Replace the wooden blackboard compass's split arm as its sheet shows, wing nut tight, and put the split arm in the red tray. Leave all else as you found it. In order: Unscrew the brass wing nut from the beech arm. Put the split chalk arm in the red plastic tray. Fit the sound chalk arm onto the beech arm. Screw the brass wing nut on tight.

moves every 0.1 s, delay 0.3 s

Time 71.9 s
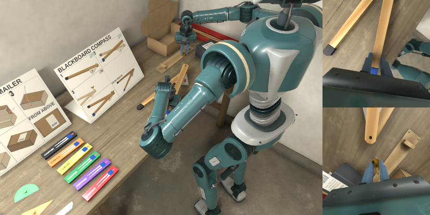C547 R532723560499600498400499491017e605655549 L510732466512590541596500471022e497670369

hold
hold
hold
L500501500
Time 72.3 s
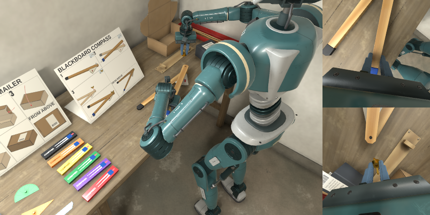C547 R532723560499600498400499491017e605655549 L510733466512590541596500471022e498670370

L500504500
R501501497 L501507501
R501503494 L501509501
R501507488 L500510500
R501509482 L500510500
R502511480 L500507500
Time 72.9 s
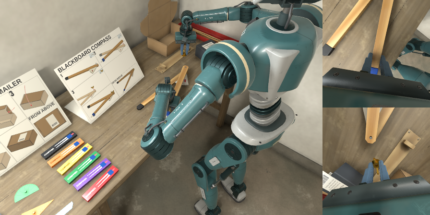C547 R532723559499600498400499491017e606655549 L511735466512590541596500471022e498671370

R502510481 L500504500
R501507486 L500502500
R500504492 L500501500
R500503496
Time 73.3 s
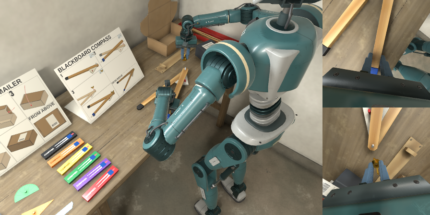C547 R533727553499600498400499491017e607657549 L511739466512590541596500471022e500674370

R500501498
R500500499
hold
hold
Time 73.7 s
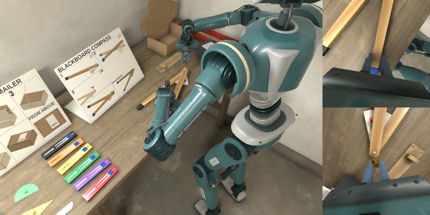C547 R533729549499600498400499491017e607658549 L511739466512590542596500471022e500674370

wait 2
R500500499
R500500496
R501501494
R501501494
R501501495
R500501495
